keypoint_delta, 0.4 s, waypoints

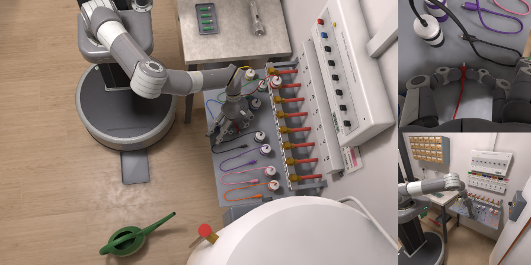R 266 1591 540, 19 84 -51, -90 -5 -43, 7, tips 0 -19 156, 30 114 166, 0 11 160, -30 127 155. Base. Camera 1597, 6 95 31, 100 -6 0

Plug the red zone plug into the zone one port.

R500489502498497497510499503t500517490i500487508m500470478r500493506 B500500500
